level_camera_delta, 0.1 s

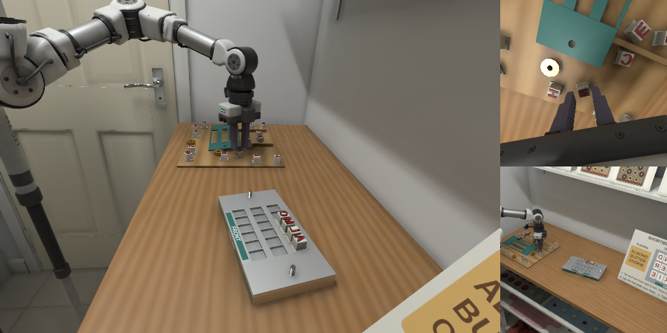R -16 279 684, 1 100 1, 77 -1 64, 26. Base. Camera 329, 2 45 89, 100 -5 0

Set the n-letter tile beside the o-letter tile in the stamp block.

R500516500500499500500 B500500500
